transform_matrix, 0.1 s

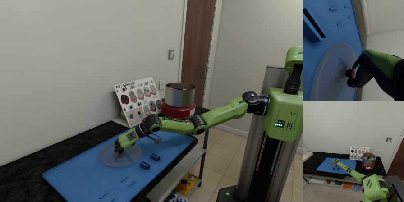R 575 -706 40, -20 -64 -74, 95 -31 0, 23, tips 15 20 124, 15 72 125, 6 43 74, -10 40 66. Base. Camera 1203 -212 569, -84 -44 -33, -47 88 3
matrix: 0.229 0.952 -0.205 0.575 0.706 -0.307 -0.638 -0.706 -0.670 0.002 -0.742 0.040; gripper: 0.023; thumb: 0.015 0.020 0.124; index: 0.015 0.072 0.125; middle: 0.006 0.043 0.074; ring: -0.010 0.040 0.066
base: 0.000 0.000 0.000

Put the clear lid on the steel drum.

matrix: 0.229 0.951 -0.206 0.575 0.706 -0.308 -0.638 -0.706 -0.670 0.001 -0.742 0.040; gripper: 0.018; thumb: 0.015 0.024 0.124; index: 0.015 0.069 0.125; middle: 0.006 0.044 0.074
